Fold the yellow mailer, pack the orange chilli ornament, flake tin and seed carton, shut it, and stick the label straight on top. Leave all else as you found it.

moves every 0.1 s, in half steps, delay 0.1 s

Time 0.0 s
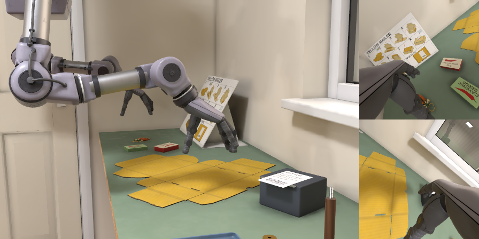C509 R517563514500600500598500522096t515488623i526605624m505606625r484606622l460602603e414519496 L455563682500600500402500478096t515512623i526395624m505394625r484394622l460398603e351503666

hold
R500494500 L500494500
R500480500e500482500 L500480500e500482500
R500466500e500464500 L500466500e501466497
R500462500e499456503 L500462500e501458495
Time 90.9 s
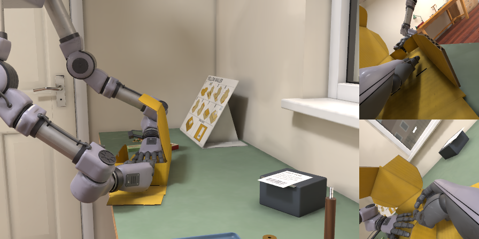C509 R472580541502507600600506498000t517541621i521553621m505544570r489541562l473538556e395516488 L471606595501597477502523597030t556396574i530357597m505345600r480355598l456378586e416511615

R497504502t500505499m500500497r500500497l500500498 Lr501504504
R497504502t500506499i500495499m500500497r500501497l500501498 Li498512512r501504504
R497506502t500507498i500494498m500500497l500501498 Li498512512r501504505
R497506502501500502500t500508498i500493498m500500497r500501498l500501498 Lr501504505
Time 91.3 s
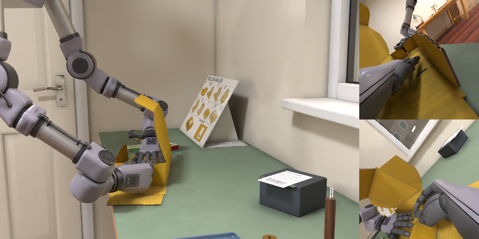C509 R472580541502507600600508498000t517542621i521552622m505544567r488541559l473538554e395516489 L471606595501597477502523597030t556396574i530357597m505345600r480356597l456378586e416511615

R497506502500500504500i499493497r500501498l500501498 Lr501504505
R497506502t500508497i499492497m500501498 Lr501504505
R497506502500500504500t500509497i499492497r500501499l500501499 Lr501504504
R495508503501500506500 Lr501504504
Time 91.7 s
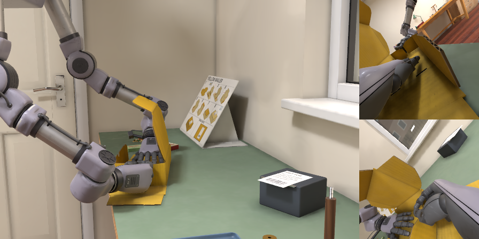C509 R472581541502507600600509498000t516542622i521551622m505544564r488542556l472540552e395516489 L471606595501597477502523597030t556396574i530357597m505345600r480355598l456378586e416511615

R491512505503502510500i499492496 Lr501503503
R490516506504502514500t501510496i499491496 Lr501504504
R488518507505500516500 Lr501504504
R485522507505500516500 Lr501504504
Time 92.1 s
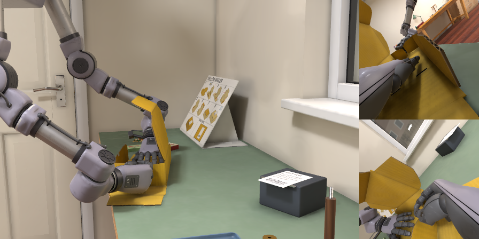C509 R472580541502505600599514497000t515542622i521551623m505545563r488543556l472540551e394516489 L471606595501597477502523597030t556396574i530357597m505346600r480355597l456378586e416511616

R482526509505500516500 Lr501504504
R480528510503500517500t501511496 Li498512511r501504505
Li498512511r501504505
R482528509t502512496 Li498512511r501504505
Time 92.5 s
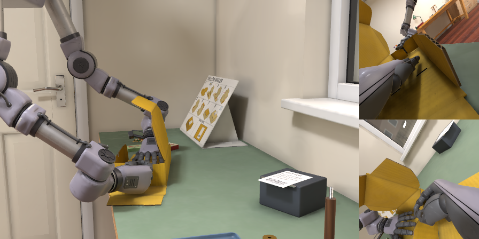C509 R472580541502502600598520497000t515541623i521549622m505545563r488543556l472540551e393516489 L471606595501597476503524597030t556396574i530357597m505346601r480356598l456378586e417511616

Ri499493497 Lr501504504
Lr501503504
Rt502513495 L491520512i498511511r501503504
Rt502514495i500492496 L492506507i498511511r501503504
L491494501i498511511r501503503
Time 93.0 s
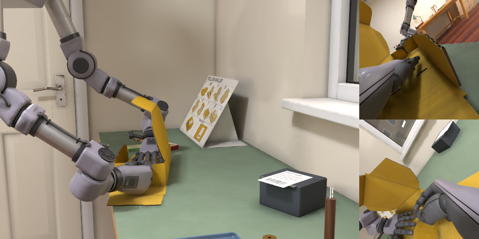C509 R472580541503502600598521497000t515541623i521548623m505545563r488543556l472540551e393516489 L471605595501597476503523597029t556396574i530357597m505346601r480356598l456378586e416511616

L492484498r501501501
Ri499492496 L493478500i499505505m500523517r500499498
L493474504i499502501m500521515r500497496
L495472522i501494494m500519512
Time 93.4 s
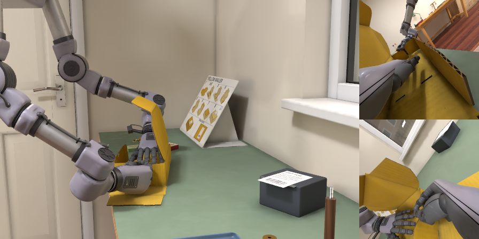C509 R472580541503502600598521497000t515541623i521549623m505545563r488543556l472540551e393516489 L470601593501598481502519598018t556396574i529367607m505358613r480358601l456378586e409514612

Ri499491496 L494472548i501491491m500512507
Rt502514495 L494476576i501491492m500504502r500499499
L495480592i501495495m500492495
Rt502515494 L497482600503502501500m500480487
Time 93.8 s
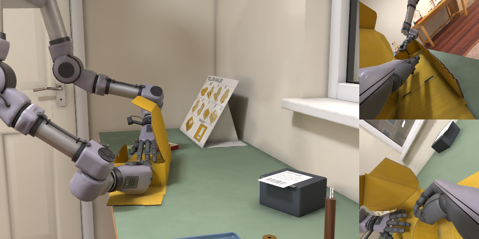C509 R472581541503502600598521497000t515541623i521549623m505545563r488543556l472540551e393516489 L470595600500599485501515599014t556396574i530359599m505374623r480356598l456378586e404515616

Ri499490495 L497484600i500498497m500480485
L498484602i500497497m500486488
L495484604i500497497m500492492
L497484600500502500500m500493493
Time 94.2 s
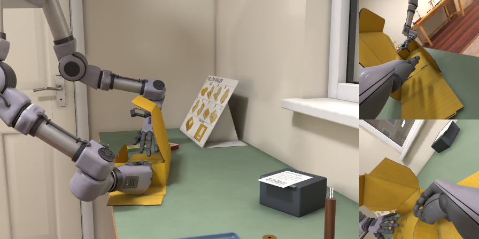C509 R472581541503502600598521497000t515541623i521548623m505545563r488543556l472540551e393516489 L471591620500599486502514599025t556396574i530358599m505353609r480355597l456378586e406512629

L496484598i500499498
L496486579
L495494543
L494500513i500499498
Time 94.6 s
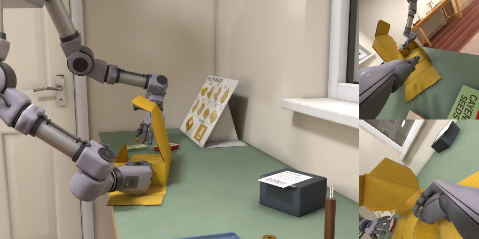C509 R472581542503502600598521497000t515541623i521548623m505545563r488543556l472540551e393516489 L471588639500599486502514599029t556396574i530358598m505347602r480355597l456378586e410507641

hold
hold
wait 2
L492502507
hold
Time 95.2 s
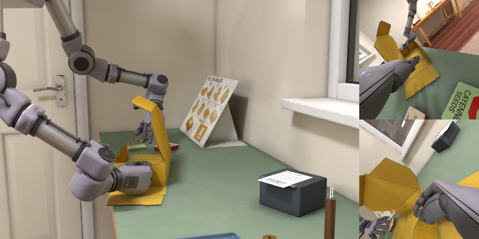C509 R472581541503502600598521497000t515541623i521548623m505545563r488543556l472540551e393516489 L471588640500599486502514599028t556396574i530359600m505346602r480355597l456378586e410507642

L492502507
hold
L494500506
Li500501500
Lt504503501i500503502m500502502
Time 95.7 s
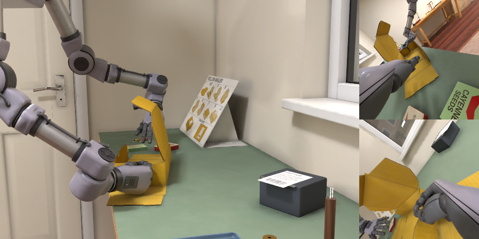C509 R472581541503502600598521497000t515541623i521548623m505545563r488543556l472540551e393516489 L471588640500599486502514599028t556396574i530359600m505346602r480355597l456378586e410507642

Lt520521513i499510510m500527519r501511510l501502502
Lt521550532i498521516m500574521r505553523l506525516
Lt498578545i497524516m500601486r508593502l514566511
Lt453591540i497524513m500580456r507589462l516577483
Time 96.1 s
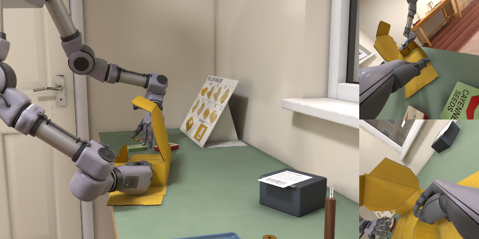C509 R472581541503502600598521497000t515541623i521548623m505545563r488543556l472540551e393516489 L471588640500599486502514599024t576426594i528376615m505396626r483387617l459392597e410507642

Ri499491495 Lt444568522m500538455r504552447l511557459
Rt502514494 Lt454542504l504523466
Ri499492495 Lt480519497m500502493
Rt501513494 Lt491505498m500500496l500500494
